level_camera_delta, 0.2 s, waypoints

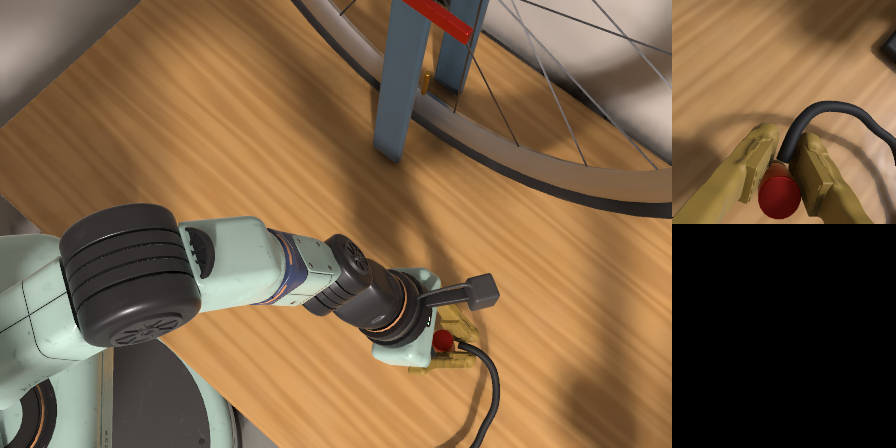R 126 801 147, 59 80 -11, -19 0 -98, 10. Camera 1320, 0 94 33, 100 0 0

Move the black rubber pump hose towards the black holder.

R498507500500500501490
